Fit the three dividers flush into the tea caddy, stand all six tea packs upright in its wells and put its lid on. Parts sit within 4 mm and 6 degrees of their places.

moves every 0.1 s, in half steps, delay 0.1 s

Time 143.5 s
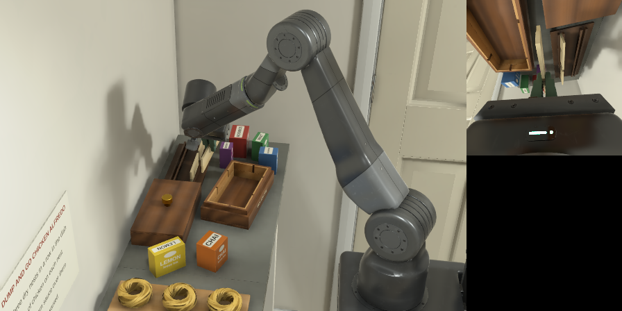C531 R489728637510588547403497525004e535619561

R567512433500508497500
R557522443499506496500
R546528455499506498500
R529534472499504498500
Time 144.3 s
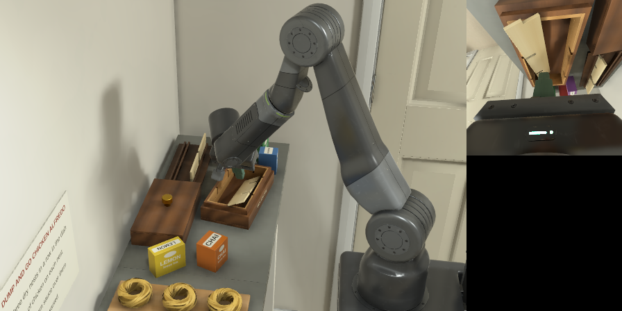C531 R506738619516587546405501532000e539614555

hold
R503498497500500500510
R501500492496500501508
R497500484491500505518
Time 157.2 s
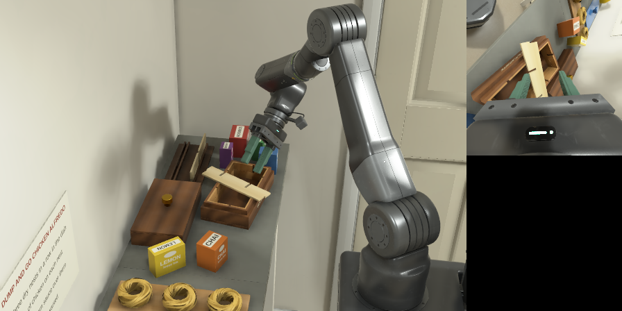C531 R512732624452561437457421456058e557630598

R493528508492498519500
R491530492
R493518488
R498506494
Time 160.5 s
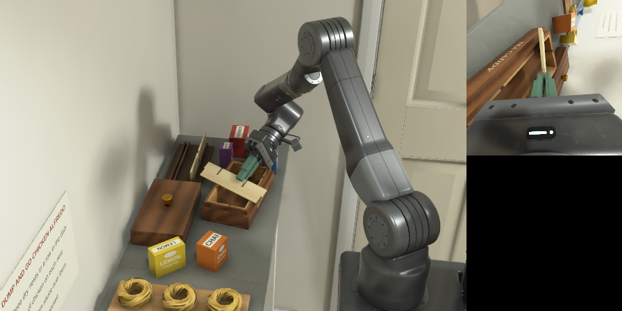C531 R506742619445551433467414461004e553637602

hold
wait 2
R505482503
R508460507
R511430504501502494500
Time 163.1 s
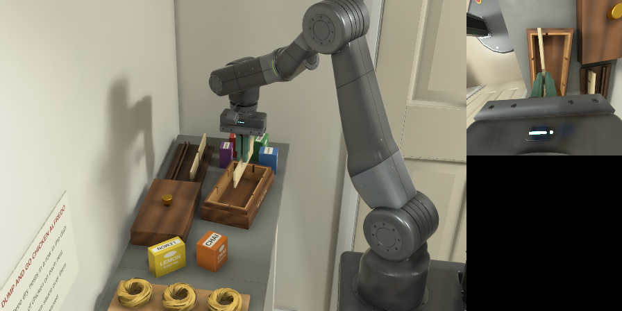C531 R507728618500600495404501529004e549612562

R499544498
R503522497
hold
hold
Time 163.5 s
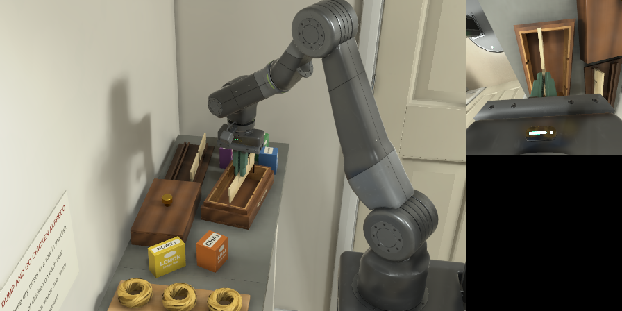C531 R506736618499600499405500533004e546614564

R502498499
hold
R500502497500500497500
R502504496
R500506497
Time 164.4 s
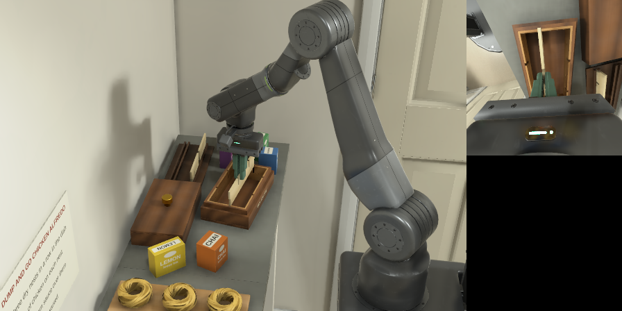C531 R506738618501600499405501533004e545615565

R502510499
R502510499
R502508499
R502508499
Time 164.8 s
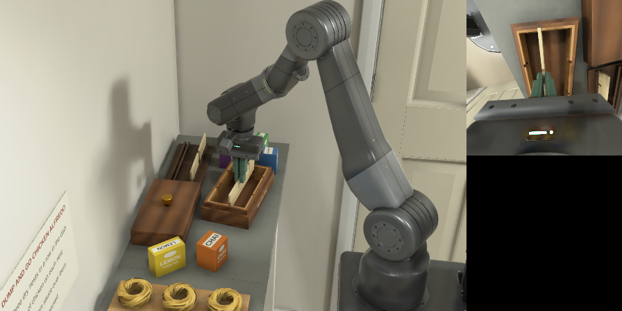C531 R506741618501600499405501533004e543616566

R502506499
R500504497
R500502497
hold
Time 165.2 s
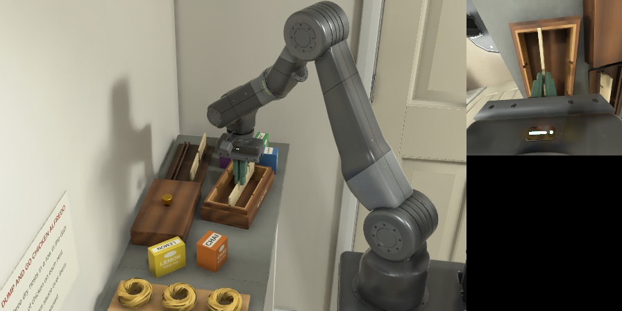C531 R506743618501600499405501533004e543617566

R503502497
R502502496
R501502494
R499500496
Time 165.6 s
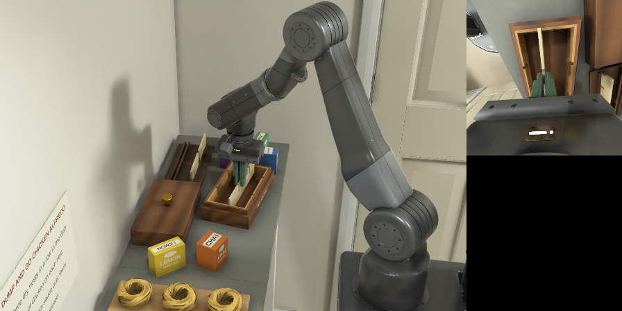C531 R506743618501600499405501533004e542617567

R500500497
hold
R503502497
R503504497
R502504499498500501500
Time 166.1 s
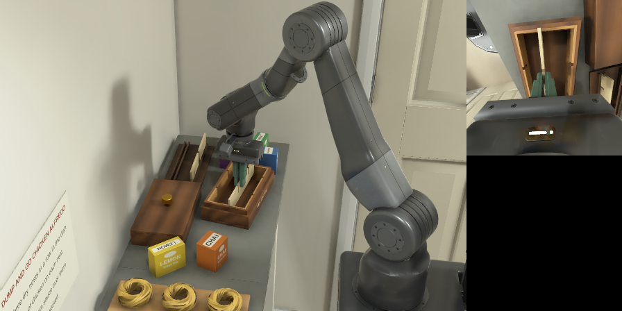C531 R506744618501600499405501533004e542617567

R502504499
R502506499498500501500
R502508499
R502508499
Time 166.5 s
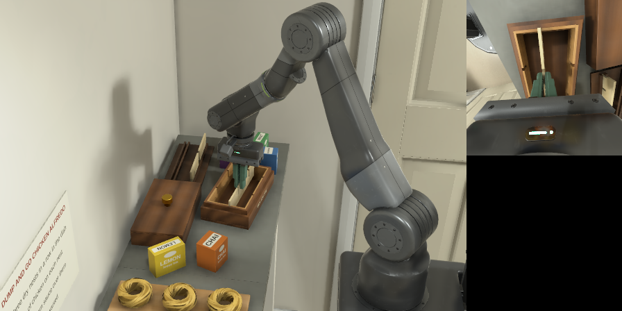C531 R506746618500600498405501532004e541618568

R502508499
R502508499
R502510499
R503508497
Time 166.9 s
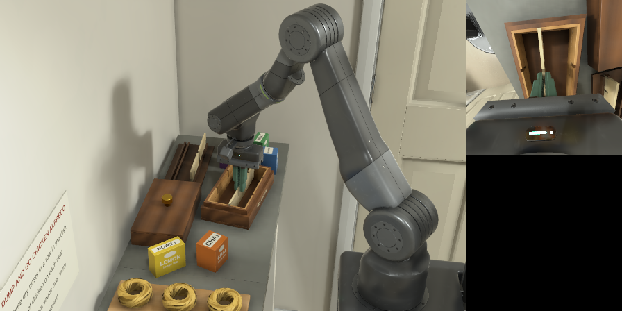C531 R506747618500600498405500533004e540619569

R502504496
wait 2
R502500499500500500511
R502498499
hold
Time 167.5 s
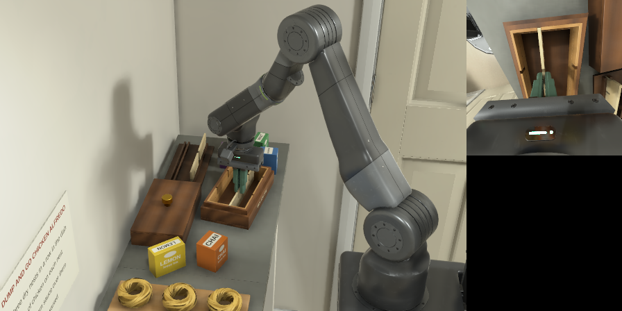C531 R506749618500600497405501533004e540620569

hold
hold
hold
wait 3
R500478497
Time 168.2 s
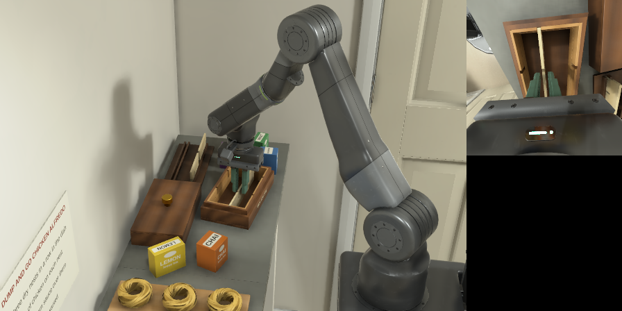C531 R506749618500600498405501533015e540619569

R498458501502500499503
R480442519510496497500
R459440541519492495505
R438456560526488491500
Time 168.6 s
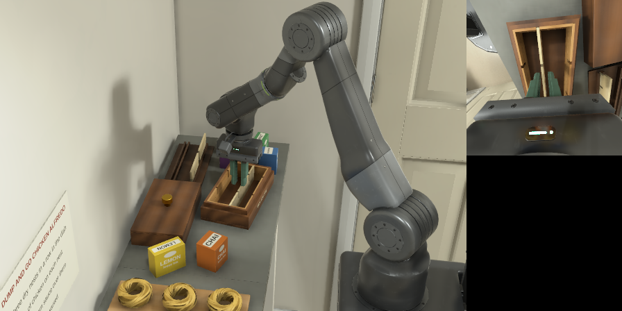C531 R503740621501600502405500531015e542617566

R426476573532486492507
R419490578535486492500
R421498577535486492500
R424506572533486494500
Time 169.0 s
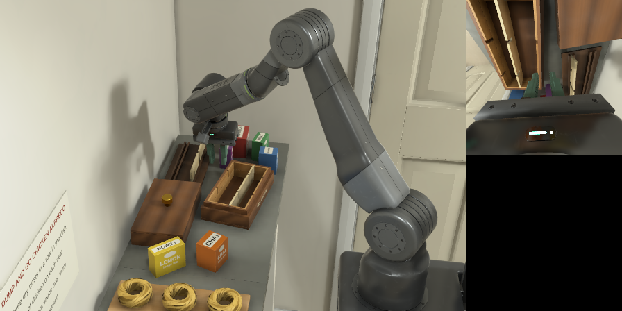C531 R487735637506597525402501522022e532624568

R434512564530488496500
R456522544522492498500
R478526520513496500503
R492518506
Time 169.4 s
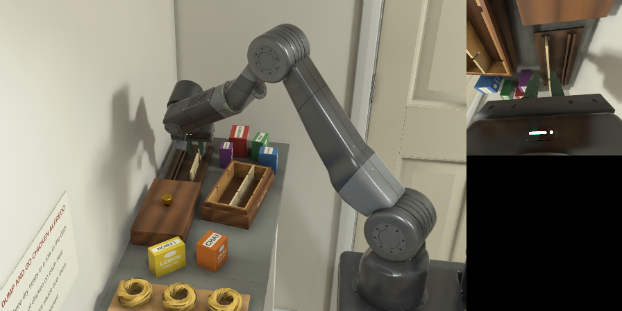C531 R476738648507591542401501515022e524631571

hold
hold
hold
hold
hold
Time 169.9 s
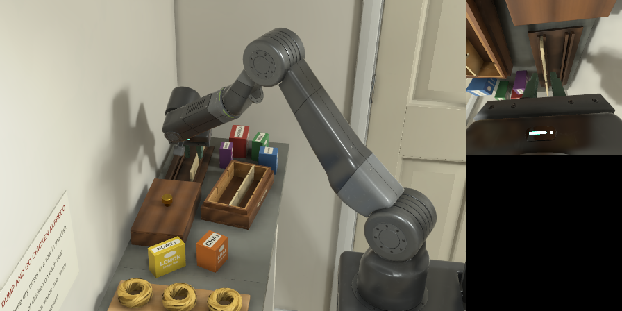C531 R475740649507590544401500515025e523633572

hold
hold
R503498497
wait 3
R503510503
R503524510
R504536517
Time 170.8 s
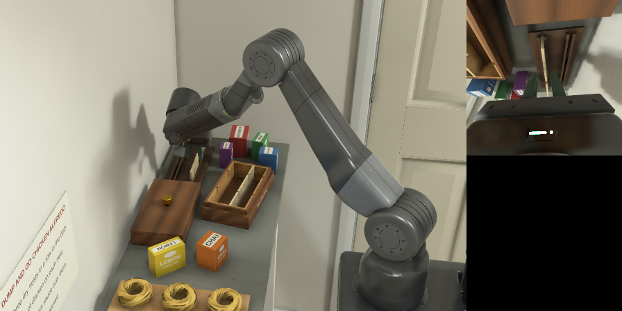C531 R475743651507590544401500515025e522635573

R502540519
R503536516
R503528513
R502514506
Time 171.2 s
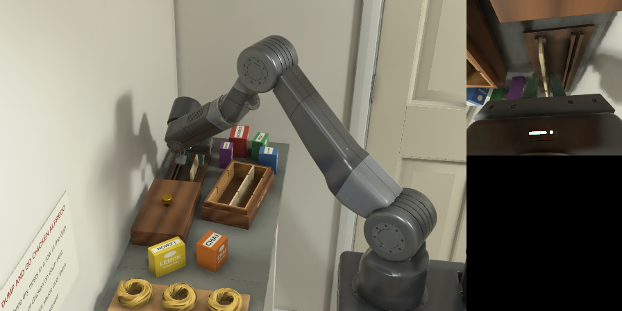C531 R475750654507590544401501515025e520639577

hold
hold
R502496499501498502475
R502498499
R502498499500500500500
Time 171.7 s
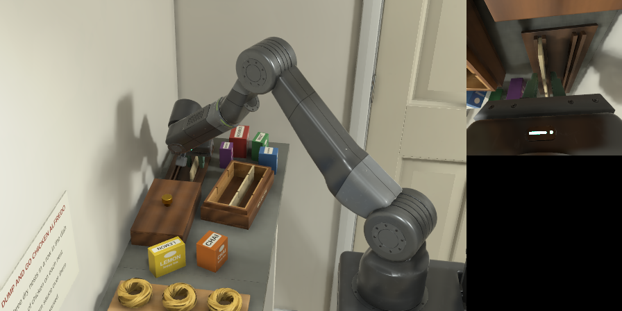C531 R475751655506590544401500514025e520640578

hold
hold
hold
hold
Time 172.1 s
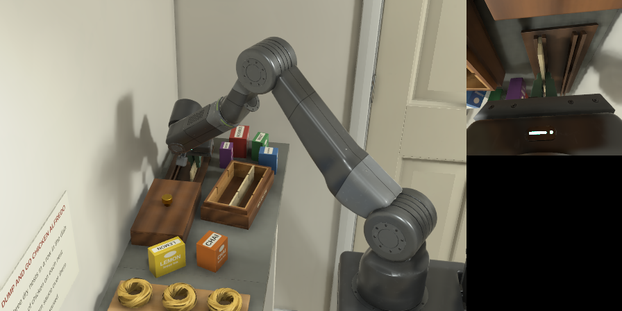C531 R475751655506590544401500514004e519640578

hold
R503478497
R503454497
R505426493500494500500
R509410485500486500500
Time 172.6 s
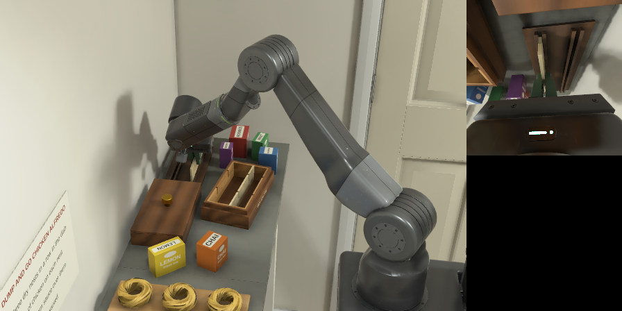C531 R475747655506590544401500514004e521638577

R521416465500466500500
R531436449500448500500
R536462440501440502500
R536484440501438502500
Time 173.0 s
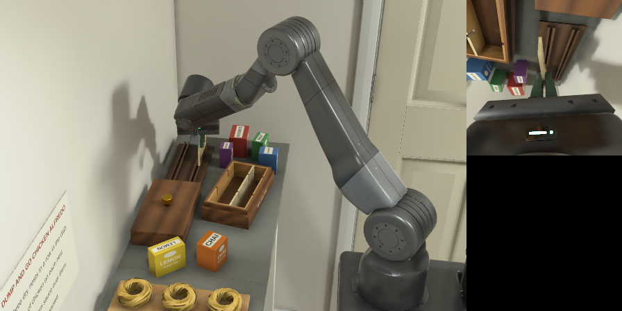C531 R479731649496590544400500490004e532624569

R535496438502436499500
R536498437502436499500
R538498436500436500500
R540498434500438500500
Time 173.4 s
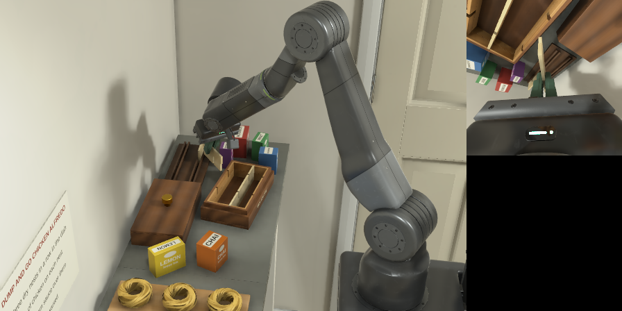C531 R487729634473589537419500441004e546612560

R536502437500440500500
R535506441500442500500
R531516446500446500500
R526528453500454500500
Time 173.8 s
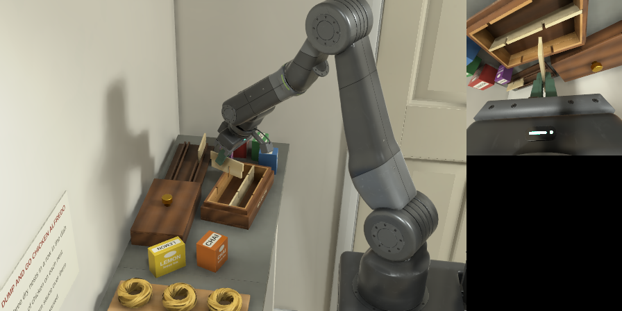C531 R495730621460588523451500413004e554608557

R516536469499470498500
R509536485499486498500
R503524495
R502510499
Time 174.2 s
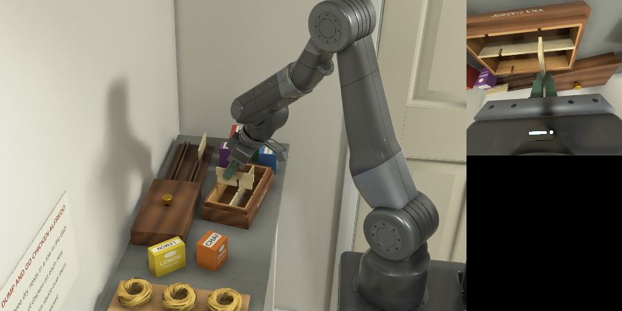C531 R498737616456589515467500405004e553610560

R502502499
hold
hold
R500502497
R502506499
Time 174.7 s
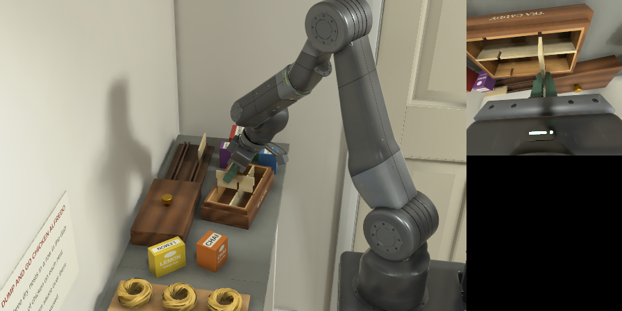C531 R498738616457589515468500405004e552610561

R502510499
R502510499
R500508497
R500508497
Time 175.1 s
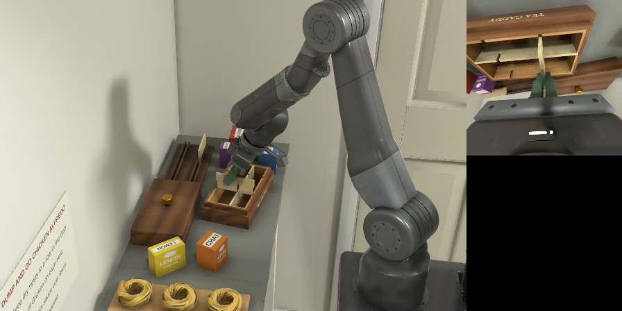C531 R498740616457589515467500405004e551611562

R502510499
R502512499
R502510499
R500510497
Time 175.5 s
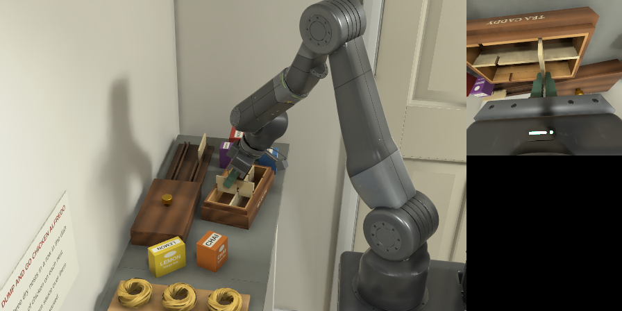C531 R498743616457589515467500405004e550612563

R499508498
R499508498
R502508499
R502506496
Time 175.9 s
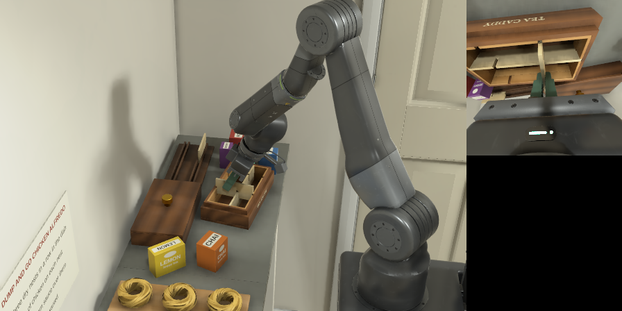C531 R497745616457589515467500405004e548614565

hold
R502500499
R503500500
R504500499
